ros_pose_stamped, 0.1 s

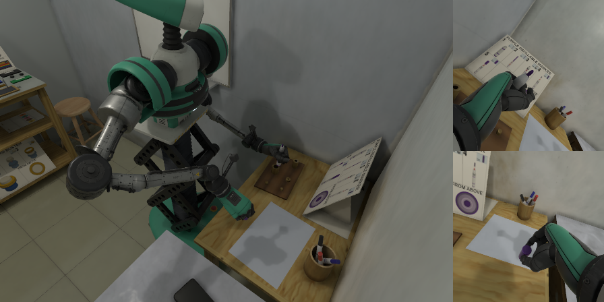R 414 -207 152, 11 32 -94, 95 -30 1, 9, tips 15 29 124, 16 61 126, 6 45 63, -10 43 56, -22 42 51. L 464 77 163, 59 -80 -11, -80 -57 -21, 0, tips 28 -62 111, 20 -42 64, 6 -41 66, -10 -38 61, -22 -37 56. Base. Camera 588 -732 916, -33 68 -66, 89 45 1
right_pose: {position: {x: 0.4143, y: -0.2074, z: 0.1521}, orientation: {x: -0.794, y: -0.583, z: -0.141, w: 0.097}}
right_gripper: {position: 0.0094}
right_thumb: {thumb_x: 0.0150, thumb_y: 0.0285, thumb_z: 0.1242}
right_index: {index_x: 0.0157, index_y: 0.0608, index_z: 0.1255}
right_middle: {middle_x: 0.0064, middle_y: 0.0449, middle_z: 0.0627}
right_ring: {ring_x: -0.0100, ring_y: 0.0427, ring_z: 0.0557}
right_little: {little_x: -0.0219, little_y: 0.0419, little_z: 0.0508}
left_pose: {position: {x: 0.4638, y: 0.0773, z: 0.1634}, orientation: {x: 0.626, y: -0.402, z: 0.626, w: 0.235}}
left_gripper: {position: 0.0000}
left_thumb: {thumb_x: 0.0281, thumb_y: -0.0623, thumb_z: 0.1113}
left_index: {index_x: 0.0200, index_y: -0.0421, index_z: 0.0637}
left_middle: {middle_x: 0.0059, middle_y: -0.0409, middle_z: 0.0656}
left_ring: {ring_x: -0.0104, ring_y: -0.0378, ring_z: 0.0607}
left_little: {little_x: -0.0219, little_y: -0.0373, little_z: 0.0561}
base: {forward: 0.0000, left: 0.0000, turn_left: 0.000}

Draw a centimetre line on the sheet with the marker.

right_pose: {position: {x: 0.4147, y: -0.2078, z: 0.1517}, orientation: {x: -0.793, y: -0.584, z: -0.142, w: 0.098}}
right_gripper: {position: 0.0000}
right_thumb: {thumb_x: 0.0164, thumb_y: 0.0484, thumb_z: 0.1182}
right_index: {index_x: 0.0184, index_y: 0.0418, index_z: 0.1183}
right_middle: {middle_x: 0.0064, middle_y: 0.0449, middle_z: 0.0626}
right_ring: {ring_x: -0.0103, ring_y: 0.0423, ring_z: 0.0559}
right_little: {little_x: -0.0215, little_y: 0.0419, little_z: 0.0507}
left_pose: {position: {x: 0.4800, y: 0.0215, z: 0.1615}, orientation: {x: 0.632, y: -0.514, z: 0.557, w: 0.163}}
left_thumb: {thumb_x: 0.0231, thumb_y: -0.0685, thumb_z: 0.1077}
left_index: {index_x: 0.0210, index_y: -0.0413, index_z: 0.0618}
left_middle: {middle_x: 0.0059, middle_y: -0.0408, middle_z: 0.0635}
left_ring: {ring_x: -0.0102, ring_y: -0.0388, ring_z: 0.0578}
left_little: {little_x: -0.0229, little_y: -0.0383, little_z: 0.0515}
base: {forward: 0.0002, left: 0.0000, turn_left: 0.000}
